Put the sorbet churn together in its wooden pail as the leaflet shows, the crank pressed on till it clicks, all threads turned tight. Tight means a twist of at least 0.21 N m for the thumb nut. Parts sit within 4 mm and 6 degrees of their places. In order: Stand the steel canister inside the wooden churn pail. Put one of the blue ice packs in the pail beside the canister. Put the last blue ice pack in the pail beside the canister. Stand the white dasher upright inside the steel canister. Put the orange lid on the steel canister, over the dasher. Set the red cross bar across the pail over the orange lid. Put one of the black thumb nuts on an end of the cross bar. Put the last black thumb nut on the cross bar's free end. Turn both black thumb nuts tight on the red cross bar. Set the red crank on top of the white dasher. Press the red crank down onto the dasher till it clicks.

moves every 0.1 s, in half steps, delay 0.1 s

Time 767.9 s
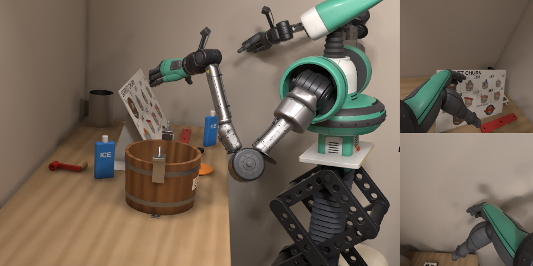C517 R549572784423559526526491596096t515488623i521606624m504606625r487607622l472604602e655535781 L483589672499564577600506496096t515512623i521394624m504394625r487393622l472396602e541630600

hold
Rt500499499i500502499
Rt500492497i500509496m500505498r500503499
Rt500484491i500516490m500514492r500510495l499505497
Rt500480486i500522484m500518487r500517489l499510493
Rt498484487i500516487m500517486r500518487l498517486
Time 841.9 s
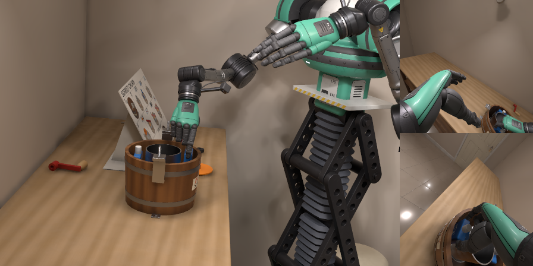C517 R500623602500600500494499400038t516509625i516579626m506545563r490543556l478542550e539582699 L541542542438564545563506578096t515512623i521394624m504394625r487393622l472396602e636579563

R500510500
R501510501
R501512501
R500512500
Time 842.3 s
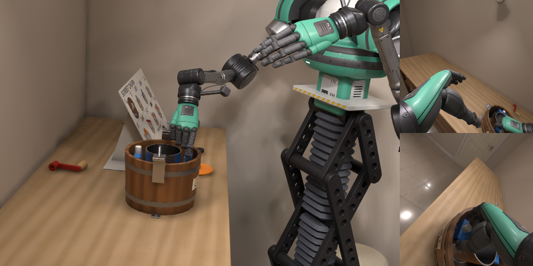C517 R500625602500600499494499400038t516509625i516579626m506545563r490543556l478542550e539582699 L541542542438564545563506578096t515512623i521394624m504394625r487393622l472396602e636579563

R500510500
R501508499
R501510501
R501510501
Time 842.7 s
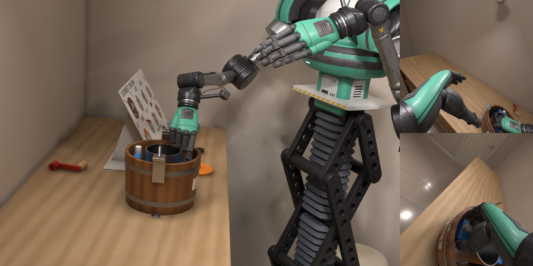C517 R500628602500600499494499400038t516509625i516579626m506545563r490543556l478542550e540582699 L541542542438564545563506578096t515512623i521394624m504394625r487393622l472396602e636579563

R501508501
R500498500
hold
hold
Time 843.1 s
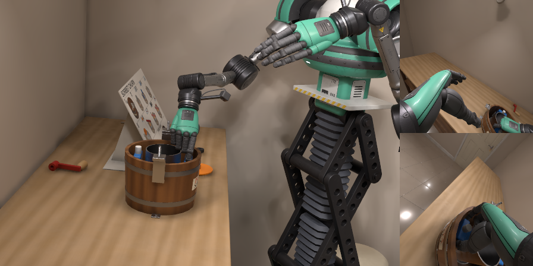C517 R500628602500600500494500400037t516510625i516579626m506545563r490543556l478542550e540582699 L542542542438564545563506578096t515512623i521394624m504394625r487393622l472396602e636579563

hold
hold
hold
R500500503t500514499i501486498
Rt500504500i500496500
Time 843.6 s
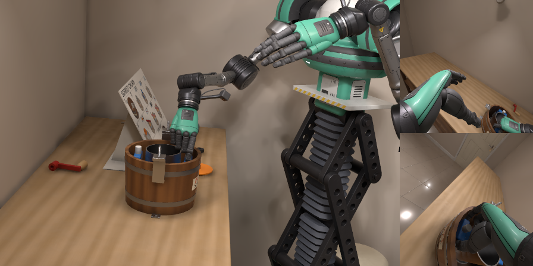C517 R500628602500600499494499400038t516509625i516579626m506545563r490543556l478542550e540582699 L541542542438564545563506578096t515512623i521394624m504394625r487393622l472396602e636579563

Rt500499500i500501500
R500498500t500499500i500501500
R500488500t500498500i500501500
R500472500t500497500i500502500
R500454500
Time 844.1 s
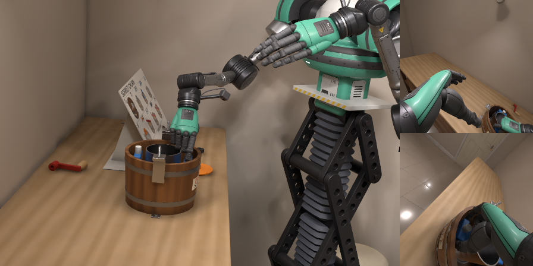C517 R500627602500600500494499400041t516507625i515582626m506545563r490543556l478542550e540582699 L541542542438564545563506578096t515512623i521394624m504394625r487393622l472396602e636579563

R500444500t500499500i500503500m500499502r500499501l500499501
R500446500t500502500i500503500m500499505r500499502l501497503
R500456500m500498507r500498506l500499504
R500474500m500499507r500499504l501499503
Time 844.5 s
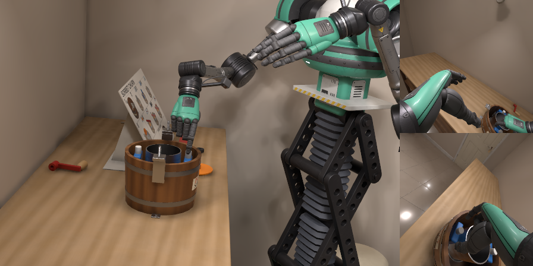C517 R500618602500600499494499400043t516506625i515584626m506544565r490542557l478540552e538580700 L541542542438564545563506578096t515512623i521394624m504394625r487393622l472396602e636579563

Rm500500506r500499507l501499505
Rr500499505l501499504
Rr500499503l500500504
Rm500500501r500500502
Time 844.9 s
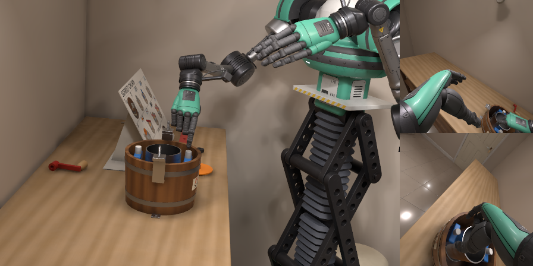C517 R500615602500600499494499400042t516507625i515585626m506543573r490541564l479539557e537580699 L541542542438564545563506578096t515512623i521394624m504394625r487393622l472396602e636579563

Ri500501500r500500501
Rt499496500i499506500
Rt499489500i499513500
Rt500483499i500517498
Rt500485498i500513498
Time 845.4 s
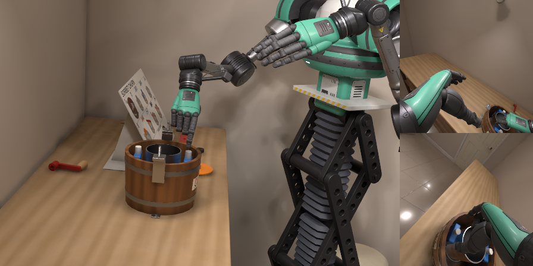C517 R500615602500600499494499400050t515503625i515593626m506543574r490540566l478539559e537580699 L541542542438564545563506578096t515512623i521394624m504394625r487393622l472396602e636579563

Ri501507498
hold
hold
hold
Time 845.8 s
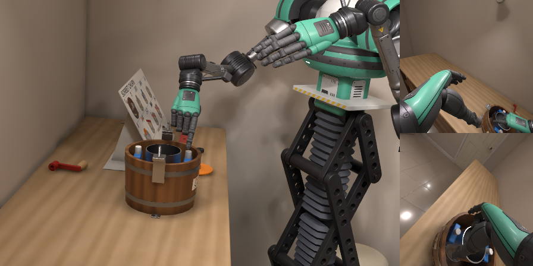C517 R500615602500600499494499400071t515488623i515606624m506543574r490540566l478539559e537580699 L541542542438564545563506578096t515512623i521394624m504394625r487393622l472396602e636579563

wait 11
R499492528501500504500t500510502i499489502
R497484558500500508500t500515502i499483500e488508563
R493478592500498514500t500515498i500484496
R493472612498498516500t500511493i500488488
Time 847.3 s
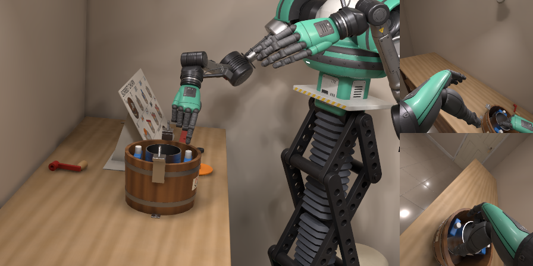C517 R499613609495600499494499400053t515500625i515591625m506543574r490540566l478539559e536581705 L541543541438564545563506578096t515512623i521394624m504394625r487393622l472396602e636579563

R493470623500498517500t500510487i501488484
R494468624500500517500t501510485i501489488
R493470623501498518500t502511489i502490495
R491470624501498518500t501513494i501491499
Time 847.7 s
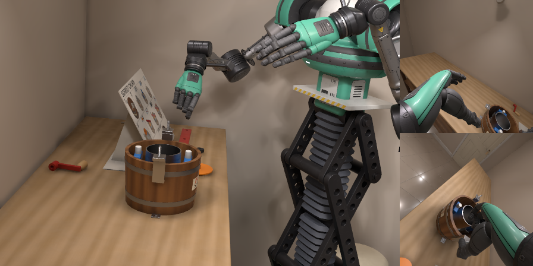C517 R497606633483598498495497400030t516514610i516575608m506543574r490540566l478539559e537582729 L541542542438564545563506577096t515512623i521394624m504394625r487393622l472396602e636579563

R491470624501498516500t501510498i501495500
R492468626501500516500t501509499i501495499
R491468627500500517500t500498499i501498499
R491470624500498517500t499495500i500498500
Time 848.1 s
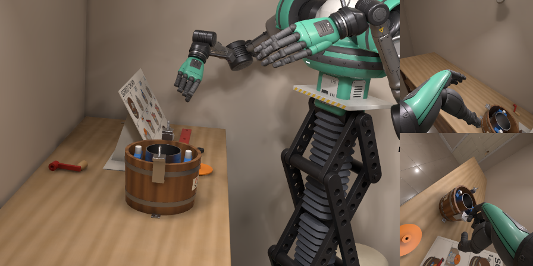C517 R495599662469595498496497400014t517526606i518567607m506543574r490540566l478539559e545573760 L541542542438564545563506577096t515512623i521394624m504394625r487393622l472396602e636579563

R492474607501498516500t500499500i500499500e547418604
R493478592501500513500t501503500e544414585
R494480580500500511500t501504500i500499500e543416569
R494482569500498511500t500501500i500499500e548446551
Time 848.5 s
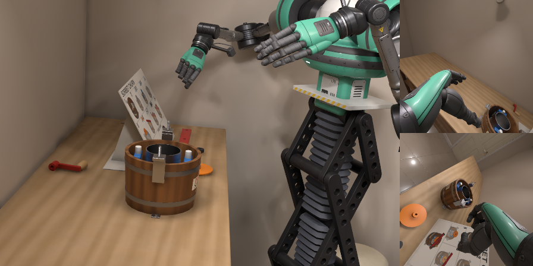C517 R494595680461592497497496400015t517525606i518566607m506543574r490540566l478539559e552560775 L541542542438564545563506577096t515512623i521394624m504394625r487393622l472396602e636579563

R496486554500498508500t500504499i501495499m500500498r500500498l501500499e546490528
R496492534501500504500t500502500i500500501m500500501r500500501l501500500
Rt500503499i500497499m500500499r500500499
Rt500500501i499502501m500500501r500500501l500500501
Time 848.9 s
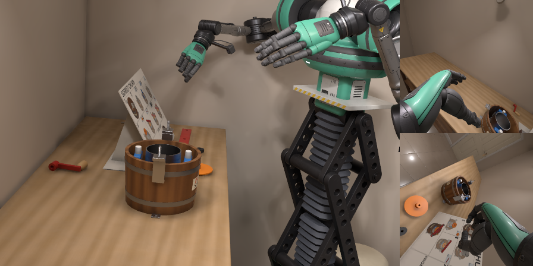C517 R493592689456590497499495400010t517528606i518564608m506543574r490540566l479539559e561555782 L542542542438564545563506578096t515512623i521394624m504394625r487393622l472396602e636579563

hold
hold
Ri500501500e506526492
Re513560479
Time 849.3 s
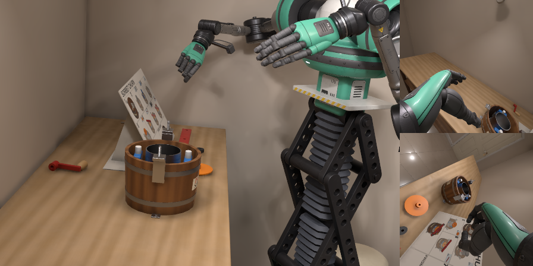C517 R493592689456590497498496400011t517528607i517565608m506543574r490540566l479539560e561555782 L541542542438564545563506578096t515512623i521394624m504394625r487393622l472396602e636579563

Re519582468
R500500500e521586458
Re520586451
Re518582444
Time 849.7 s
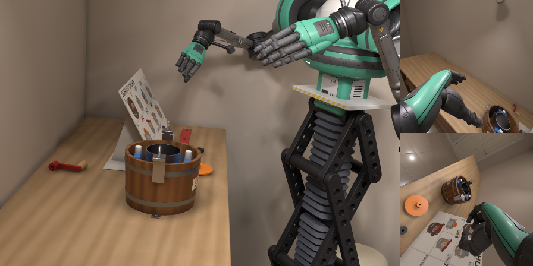C517 R493592689456590497499496400011t517528607i517566608m506543574r490540566l479539560e565573774 L541542542438564545563506578096t515512623i521394624m504394625r487393622l472396602e636579563

R500500500501502501500e519578438
Re517572431
Re516566427
Re513560421
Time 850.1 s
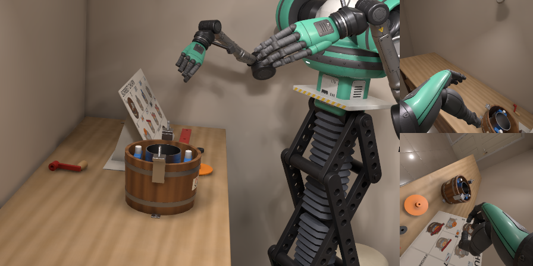C517 R493592689456590497498496400011t517528607i517566608m506543574r490540566l479539560e568585764 L541542542438564545563506578096t515512623i521394624m504394625r487393622l472396602e636579563

Re512554417
Re512546417
Re507528441
hold
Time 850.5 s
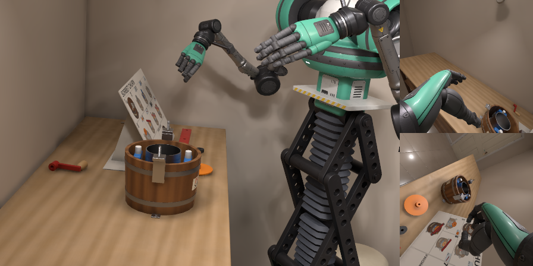C517 R493593689456590497498496400011t517528607i517566608m506543574r490540566l479539560e571596748 L541542542438564545563506578096t515512623i521394624m504394625r487393622l472396602e636579563

hold
hold
B501497495
B505488482
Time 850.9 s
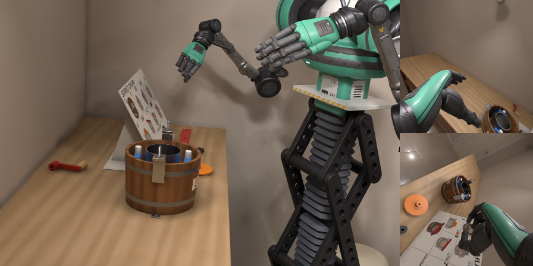C517 R493593689456590497498496400011t517528607i517566608m506543574r490540566l479539560e571598744 L541542542438564545563506578096t515512623i521394624m504394625r487393622l472396602e636579563

B510478466
R493504507499500499500 B512474460
B509479468
hold
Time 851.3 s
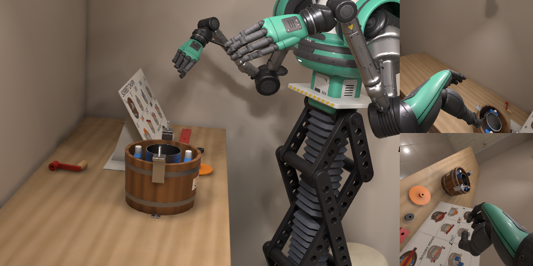C517 R488593705456590501489496401011t517528607i517566608m506543574r490540566l479539560e571597753 L523543555442564551570506572096t515512623i521394624m504394625r487393622l472396602e622579567

R509494495
hold
hold
hold
